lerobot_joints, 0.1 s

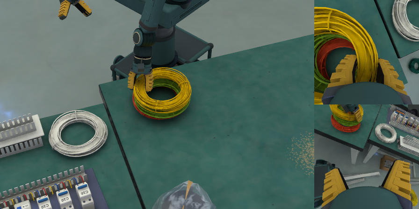R joints -12 31 -11 129 91 29 0, 491 -31 218, 31 69 -66, 93 -8 35, 87. L joints 11 38 -11 120 53 -18 132, 524 347 93, 39 21 -90, 49 -87 1, 40. Torso joints 131. Camera 1498 1326 1443, -51 -47 -72, -67 74 -1
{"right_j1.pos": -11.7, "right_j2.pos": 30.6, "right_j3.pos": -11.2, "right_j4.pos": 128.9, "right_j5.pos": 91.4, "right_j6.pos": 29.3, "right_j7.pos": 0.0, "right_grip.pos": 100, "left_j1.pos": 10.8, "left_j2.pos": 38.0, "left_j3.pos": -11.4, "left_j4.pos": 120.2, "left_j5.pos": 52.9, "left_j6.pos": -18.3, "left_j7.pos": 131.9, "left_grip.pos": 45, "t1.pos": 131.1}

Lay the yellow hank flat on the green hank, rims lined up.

{"right_j1.pos": -11.7, "right_j2.pos": 30.6, "right_j3.pos": -11.2, "right_j4.pos": 129.0, "right_j5.pos": 91.5, "right_j6.pos": 29.3, "right_j7.pos": -0.1, "right_grip.pos": 100, "left_j1.pos": 9.7, "left_j2.pos": 39.0, "left_j3.pos": -12.3, "left_j4.pos": 120.1, "left_j5.pos": 54.0, "left_j6.pos": -19.5, "left_j7.pos": 131.1, "left_grip.pos": 34, "t1.pos": 131.4}
